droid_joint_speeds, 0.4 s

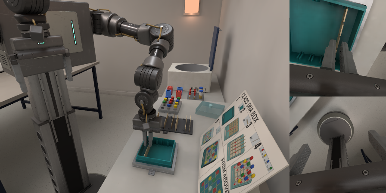R joints 139 19 -125 134 -47 23 -156, 381 -160 1242, 0 0 -100, -8 -100 0, 110. L joints 81 12 -116 85 -62 -6 -83, 510 116 922, 0 0 -100, -91 -41 0, 10. Torso joints 906. Base. Camera 895 -341 1391, -60 70 -39, 76 65 -3

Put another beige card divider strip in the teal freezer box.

[0.00, -0.01, 0.00, -0.01, 0.00, 0.00, 0.00, 0.00, 0.07, 0.45, -0.01, 0.64, -0.03, -0.22, 0.12, 0.91, 0.000, 0.000, 0.000, 0.000]
